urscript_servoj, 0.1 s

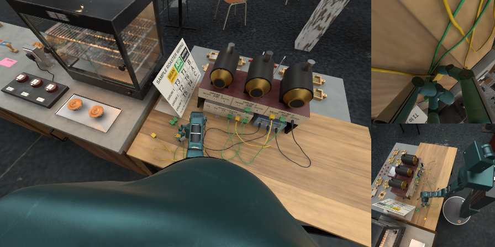R joints -14 19 65 -3 -84 -86, 454 176 8, -11 59 -80, -14 79 60, 30, tips 0 29 107, 18 10 151, -18 10 151. Torso joints 835. Base. Head 19 60. Camera 93 22 852, 47 16 -87, 33 -94 0
servoj([-0.2396, 0.3300, 1.1355, -0.0524, -1.4707, -1.5070])
rq_move(202)
set_thumb([0.000, 0.029, 0.107])
set_index([0.018, 0.010, 0.151])
set_middle([-0.018, 0.010, 0.151])
set_torso([0.835])
set_base([0.000, 0.000, 0.0000])
set_head([0.3339, 1.0519])

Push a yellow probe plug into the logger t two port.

servoj([-0.2400, 0.3283, 1.1474, -0.0529, -1.4813, -1.5071])
rq_move(227)
set_thumb([0.000, 0.029, 0.106])
set_index([0.002, 0.001, 0.143])
set_middle([-0.002, 0.002, 0.143])
set_base([0.000, 0.000, -0.0002])
